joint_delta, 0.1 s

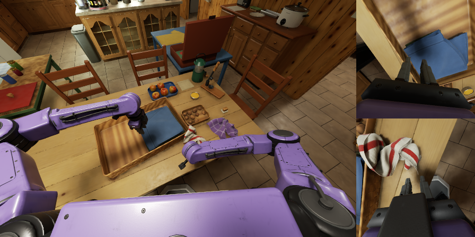R joints 58 39 80 126 -105 -118 172, 341 -123 100, 28 -23 -93, -64 -77 -1, 25. L joints 92 50 76 113 -65 -94 -8, 452 171 216, -1 0 -100, 99 -17 -1, 28. Torso joints 839. Base. Camera 123 -3 783, 56 -4 -82, -6 -100 0

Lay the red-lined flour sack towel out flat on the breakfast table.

R392511594495475435490500 L499500500498500501498500 B500500500
